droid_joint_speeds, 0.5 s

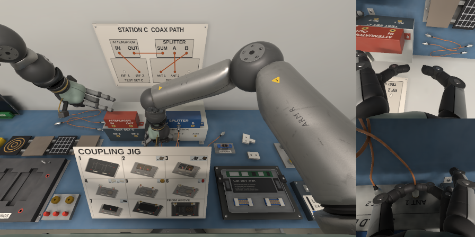R joints 102 -8 -122 84 -57 9 90, 507 85 46, 10 1 -99, -5 100 1, 0, tips 0 -9 131, 23 78 145, 0 7 133, -23 78 145. L joints 131 64 -126 112 -70 1 46, 560 373 237, 37 0 -93, 0 100 0, 22, tips 0 21 129, 23 -101 131, 0 -19 130, -23 -102 129. Torso joints 724. Base. Head 0 49. Camera 130 3 648, 66 0 -75, 0 -100 0

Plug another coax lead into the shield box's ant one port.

[0.00, 0.01, 0.01, 0.11, -0.01, -0.06, 0.09, 1.00, 0.000, 0.000, 0.000, 0.000, 0.000, 0.000, 0.000, 0.000, 0.000, 0.000, 0.000, 0.000, 0.01, 0.01, 0.00, 0.02, -0.01, -0.01, 0.01, 0.82, 0.000, 0.000, 0.000, 0.000, 0.000, 0.000, 0.000, 0.000, 0.000, 0.000, 0.000, 0.000, 0.001, 0.001, 0.000, 0.000, 0.00, 0.00]
